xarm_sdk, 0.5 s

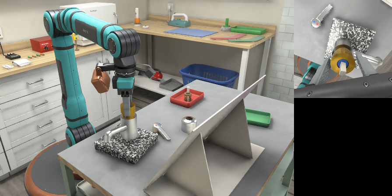R 512 -214 147, 0 0 -100, 42 -91 0, 61. Camera 933 -883 551, -42 80 -43, 89 45 -3
arm.set_servo_cartesian([511.5, -214.5, 146.6, -179.8, -0.1, 25.0])
arm.set_gripper_position(470)

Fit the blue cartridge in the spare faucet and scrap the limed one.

arm.set_servo_cartesian([511.6, -214.4, 147.1, -180.1, -0.1, 92.7])
